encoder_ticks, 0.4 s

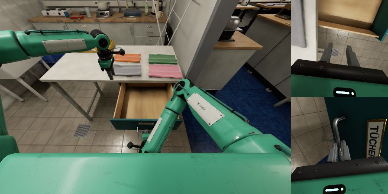R joints 73 -5 -140 121 -162 107 59, 349 -4 716, 78 0 -63, 63 0 78, 10. L joints 108 40 -110 96 103 -80 -38, 616 211 988, 0 0 -100, -100 1 0, 36. Torso joints 602. Base. Head 0 52. Camera 130 1 1386, 62 0 -79, 0 -100 0
2874,1986,456,3426,205,3263,2714,10,3279,2499,795,3142,3219,1137,1621,36,602,0,0,2048,2047,2635

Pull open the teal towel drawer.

2872,1991,458,3430,206,3261,2719,30,3278,2498,795,3141,3219,1137,1620,36,602,0,0,2048,2048,2635
